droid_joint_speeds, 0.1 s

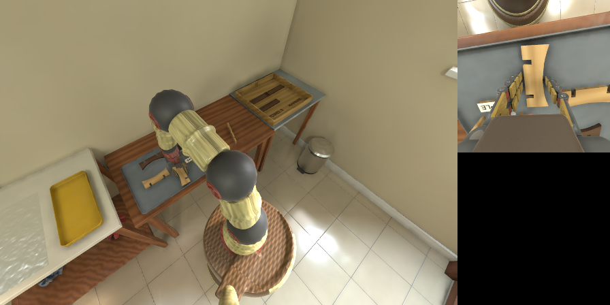R joints 12 19 49 85 0 25 -169, 538 -112 32, 0 0 -100, 40 92 0, 55. Torso joints 232. Base. Camera 18 130 962, 32 -47 -82, -83 -56 0

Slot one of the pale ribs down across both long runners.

[0.01, 0.01, 0.00, -0.01, 0.00, -0.01, -0.01, 0.58, 0.000, 0.000, 0.000, 0.00]
